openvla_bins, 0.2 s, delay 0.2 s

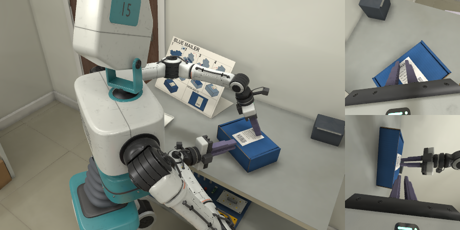R 236 118 1214, 88 -18 43, 10 -83 -55, 12. L 368 68 1320, 42 74 53, -7 61 -79, 20. Base. Camera 951, 1 -79 -61

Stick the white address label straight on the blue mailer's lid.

137 138 103 129 100 108 104 117 130 123 129 128 128 40 128 128 128
